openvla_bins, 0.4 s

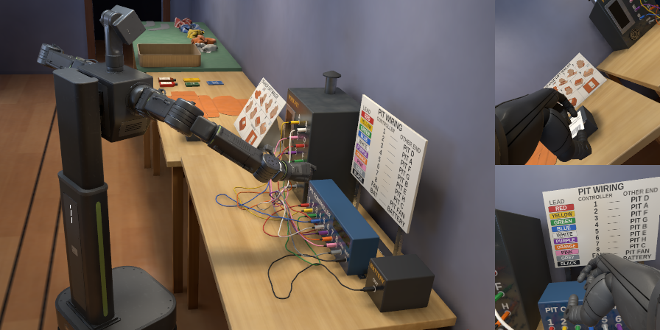R 187 27 1801, 21 24 95, 97 -14 -18, 13, tips 14 21 90, 14 58 92, 5 36 62, -8 34 55, -18 33 50. L -450 -268 2507, 28 84 47, -93 35 -7, 13, tips 14 -21 90, 14 -58 91, 5 -36 62, -8 -34 56, -18 -33 50. Base. Camera 994, 5 -91 -42

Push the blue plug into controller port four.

126 118 126 127 118 115 40 128 128 128 128 128 128 128 128 128 128 128 128 128 128 128 128 128 128 128 128 128 43 128 128 128 128 128 128 128 128 128 128 128 128 128 128 128 128 128 128
